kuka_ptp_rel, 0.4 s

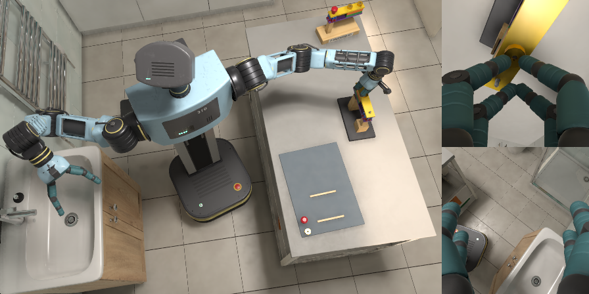R joints 106 134 -42 129 132 -98 78, 219 -407 1356, 66 16 -73, 34 -93 10, 112, tips 19 -66 131, 19 66 131, -19 66 131, -19 -66 131. L joints -26 54 57 69 48 -103 51, 185 714 978, -8 -1 -100, 19 -98 0, 7, tips 18 11 130, 19 -12 130, -19 -4 131, -19 7 130. Torso joints 809. Base. Camera 668 -76 2379, -35 10 -93, 44 90 -7

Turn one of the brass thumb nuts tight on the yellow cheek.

R: PTP_REL {A1 0.03, A2 0.03, A3 -0.04, A4 -0.03, A5 0.00, A6 -0.03, A7 -0.06}
L: PTP_REL {A1 -6.52, A2 2.22, A3 -0.12, A4 0.01, A5 5.17, A6 6.78, A7 -46.98}
L: GRIP(0.1)
L: SET_thumb({thumb_x -0.1, thumb_y -2.3, thumb_z -1.2})
L: SET_index({index_x 0.0, index_y 1.1, index_z -1.1})
L: SET_middle({middle_x 0.0, middle_y 1.0, middle_z -1.0})
L: SET_ring({ring_x 0.0, ring_y -1.1, ring_z -1.0})
